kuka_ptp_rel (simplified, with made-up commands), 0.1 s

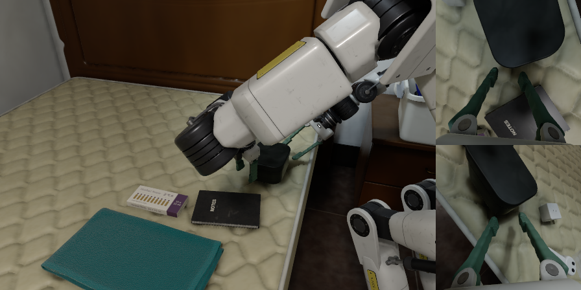R joints 97 15 -109 75 -8 -7 -159, 602 80 43, 25 69 -68, 84 19 50, 50. L joints 65 49 -50 100 -57 -34 -150, 549 306 52, 25 -21 -95, -95 -22 -21, 50. Torso joints 208. Camera -293 789 772, 77 -35 -53, -42 -91 -3

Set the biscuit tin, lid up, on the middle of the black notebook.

R: PTP_REL {A1 -0.03, A2 -0.26, A3 0.04, A4 -0.19, A5 -0.06, A6 -0.06, A7 0.06}
L: PTP_REL {A1 0.16, A2 -0.28, A3 -0.07, A4 -0.10, A5 -0.14, A6 -0.17, A7 0.12}
